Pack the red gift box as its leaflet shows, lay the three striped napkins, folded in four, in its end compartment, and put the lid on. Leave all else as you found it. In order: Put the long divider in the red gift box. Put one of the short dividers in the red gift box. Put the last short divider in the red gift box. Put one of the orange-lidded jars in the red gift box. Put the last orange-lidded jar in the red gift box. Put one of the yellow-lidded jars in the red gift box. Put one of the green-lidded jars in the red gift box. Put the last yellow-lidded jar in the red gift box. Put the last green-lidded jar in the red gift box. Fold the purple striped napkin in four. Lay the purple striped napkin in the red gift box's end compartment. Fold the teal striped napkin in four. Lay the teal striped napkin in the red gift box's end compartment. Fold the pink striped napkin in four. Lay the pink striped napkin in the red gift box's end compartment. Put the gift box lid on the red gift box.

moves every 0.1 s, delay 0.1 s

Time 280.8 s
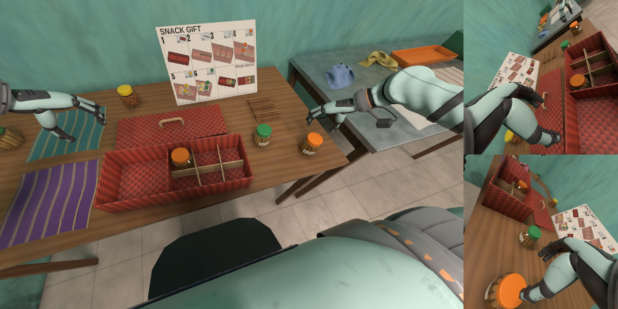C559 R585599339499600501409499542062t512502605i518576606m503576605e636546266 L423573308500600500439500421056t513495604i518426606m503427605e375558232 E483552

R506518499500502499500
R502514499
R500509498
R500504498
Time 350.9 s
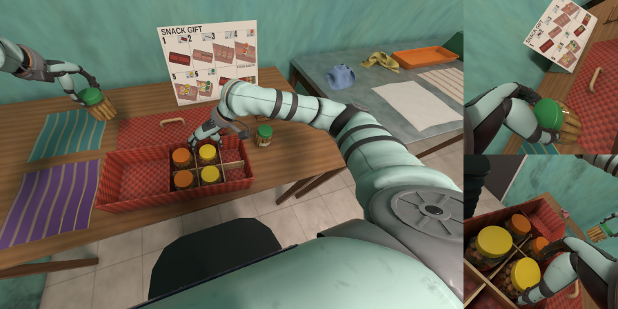C559 R489607321500600501402500479074t513496604i518582605m503583605e583572320 L406579343500600500490500400050t512492605i518429606m503430605e381547250 E483552

R517485507500497500500e512494498 L542500484500505499500
R521491509500497500500 L542501484499505500500
R523494510500496500500 L542500484500505500500
R523495510500496500500 L543501484500505499500t500479497i500512499
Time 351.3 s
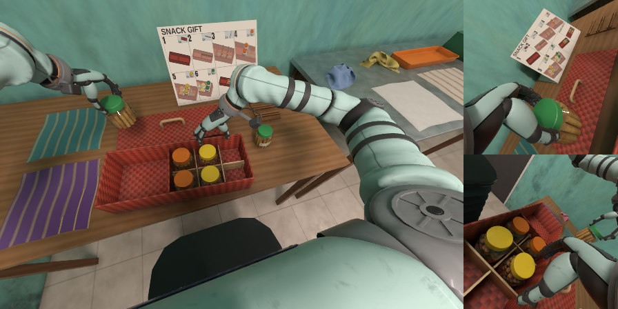C559 R495601324500600501403500474074t513496604i518582605m503583605e588568319 L424580336500600500484500401050t512492605i518429606m503430605e381546251 E483552

R523495510499496500500 L542501484499505499500
R523496510499496500500 L542501484499505500500
R523496510500496500500 L542501483500505500500
R523496510500496499500 L542500483500505499500
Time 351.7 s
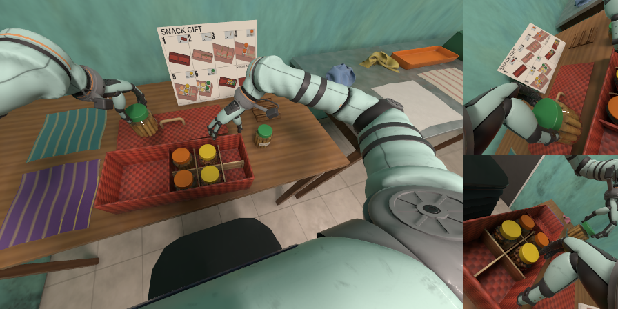C559 R505599329499600500405499468074t513496604i518582605m503583605e595565316 L443581330500600500476500403050t512492605i518429606m503429605e384546256 E483552

R522495510500496499500 L541501483500505499500
R522496510500496500500 L541501484500505500500
R523498510500496500500 L542501484500505500500
R523500510500496500500 L542501484500505500500
